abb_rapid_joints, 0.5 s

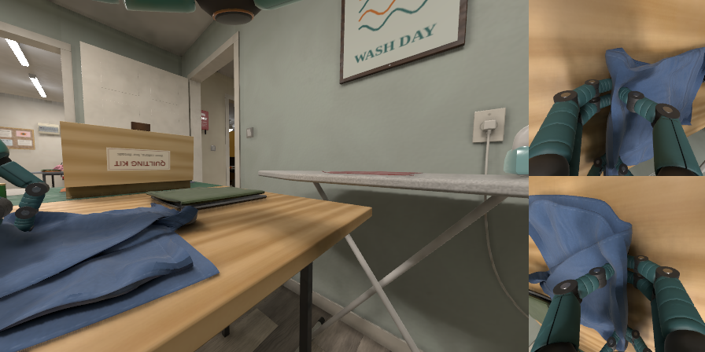R joints 143 1 -89 77 -77 96 168, 363 167 21, 19 -32 -93, -39 84 -37, 4, tips 0 -10 142, 12 11 145, -12 11 145. L joints 130 93 -103 115 -71 53 -22, 513 238 21, 18 -35 -92, 40 -83 39, 3, tips 0 9 142, 12 -11 145, -12 -10 144. Torso joints 321. Base. Camera 174 -27 109, 95 -30 -6, -30 -95 0
T_ROB_R: MoveAbsJ [143.5,1.2,-89.1,76.9,-76.9,95.9,167.6], vmax, fine, tool0;
T_ROB_R: g_MoveTo 3.5;
T_ROB_R: Set_thumb [0.0,-10.1,142.5];
T_ROB_R: Set_index [11.5,10.6,144.7];
T_ROB_R: Set_middle [-11.5,10.5,144.7];
T_ROB_L: MoveAbsJ [130.1,93.3,-103.1,115.1,-70.9,53.1,-21.9], vmax, fine, tool0;
T_ROB_L: g_MoveTo 2.9;
T_ROB_L: Set_thumb [0.0,9.4,142.5];
T_ROB_L: Set_index [11.5,-11.0,144.5];
T_ROB_L: Set_middle [-11.5,-10.2,144.2];
Set_torso [320.7];
Set_base [0.0,0.0,0.0];

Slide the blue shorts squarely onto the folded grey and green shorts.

T_ROB_R: MoveAbsJ [145.1,2.4,-87.7,76.6,-75.4,97.9,166.5], vmax, fine, tool0;
T_ROB_R: g_MoveTo 0.0;
T_ROB_R: Set_thumb [0.0,11.8,130.4];
T_ROB_R: Set_index [11.5,-7.2,136.6];
T_ROB_R: Set_middle [-11.5,-7.2,136.3];
T_ROB_L: MoveAbsJ [131.5,93.8,-101.2,114.8,-69.1,55.5,-22.0], vmax, fine, tool0;
T_ROB_L: g_MoveTo 0.0;
T_ROB_L: Set_thumb [0.0,-11.3,130.4];
T_ROB_L: Set_index [11.5,7.0,136.4];
T_ROB_L: Set_middle [-11.5,6.7,136.3];
Set_base [0.1,0.0,0.0];
